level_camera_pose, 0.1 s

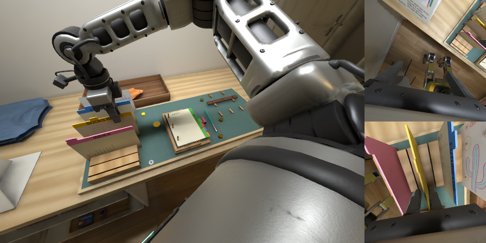R -222 291 290, 0 100 0, -34 0 94, 22. L -357 64 -49, 0 100 0, 75 0 66, 110. Base. Head -41 48. Camera 428, 0 74 68, 100 0 0
R445573322500600500466500594022 L411516238500600500575500566110 B500500500 E500500

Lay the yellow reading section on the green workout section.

R444573322500600500466500594000
